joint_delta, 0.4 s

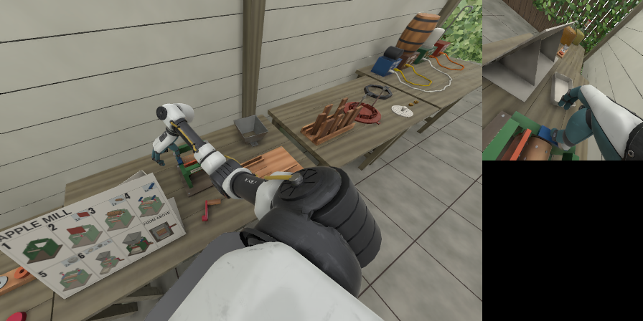R joints 40 11 73 47 -97 -62, 571 -212 926, 2 4 -100, 36 93 5, 48, tips 16 15 125, 24 78 125, 6 78 125, -10 40 66, -22 39 59. Torso joints 399. Base. Head -50 51. Camera 45 -63 1495, 39 -48 -79, -77 -64 1

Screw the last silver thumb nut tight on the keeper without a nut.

R622487279473559419499t500500500i500500500r500500500l500500500 E500500
